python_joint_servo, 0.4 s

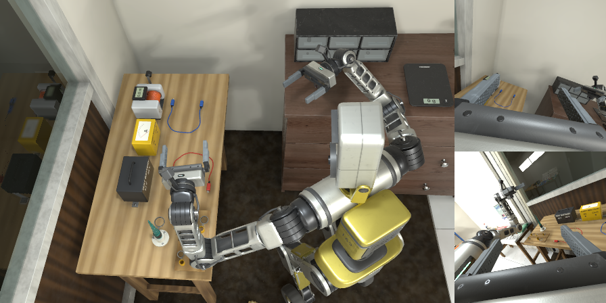R joints 51 33 -21 106 -58 70 -21, 410 -56 349, -9 99 -7, 96 7 -28, 110. L joints 33 56 46 120 -84 89 6, 358 378 454, 87 -48 -7, -47 -88 10, 110. Torso joints 352. Base. Camera -275 502 1503, 46 -18 -87, -50 -86 -8
right.servo_j([0.897, 0.582, -0.368, 1.847, -1.015, 1.228, -0.369])
right.gripper.move(0.110)
left.servo_j([0.572, 0.971, 0.806, 2.092, -1.474, 1.548, 0.113])
left.gripper.move(0.110)
torso.move(0.352)
base.move(0.000, 0.000, 0.000)

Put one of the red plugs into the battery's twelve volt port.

right.servo_j([0.896, 0.583, -0.367, 1.850, -1.016, 1.226, -0.368])
left.servo_j([0.572, 0.971, 0.807, 2.092, -1.473, 1.549, 0.113])
base.move(0.051, 0.006, 0.244)
